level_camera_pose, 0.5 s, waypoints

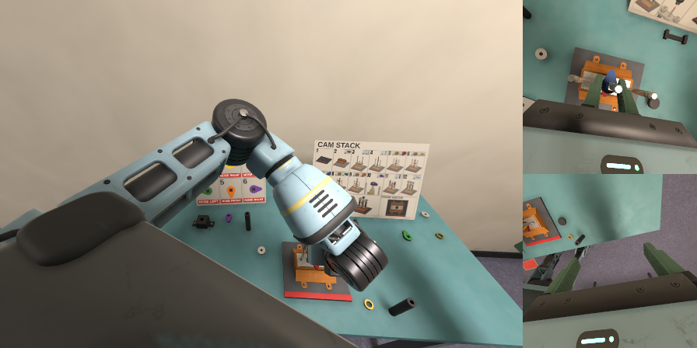R 502 281 137, -1 100 1, 100 1 -5, 109. L 166 486 236, 2 87 50, 100 1 -4, 26. Base. Camera 597, 0 65 76, 100 0 0
R626570284499600501600501495109 L541622309502587550600501496026 B500500500

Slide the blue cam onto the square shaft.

L541625309502587550600500496021
